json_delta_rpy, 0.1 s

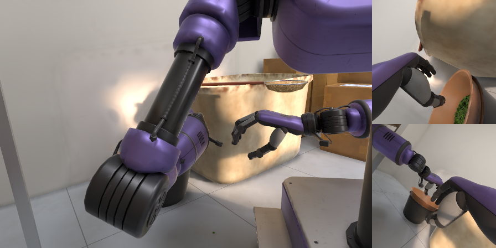R 493 308 322, 13 66 -74, 16 72 68, 61, tips 26 38 217, 37 125 219, 7 125 219, -22 126 213, -48 129 191. L 607 645 346, 50 58 -65, -76 -7 -64, 105, tips 26 -16 218, 37 -147 220, 7 -148 219, -22 -148 213, -48 -152 191. Camera -486 336 683, 94 21 -25, 20 -98 -6

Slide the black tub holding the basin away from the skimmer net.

{"right": {"position": {"x": -1.6, "y": -3.6, "z": 0.5}}, "left": {"position": {"x": -13.8, "y": -12.5, "z": -0.7}, "rotation": {"roll": 3.0, "pitch": -0.2, "yaw": -0.7}}}
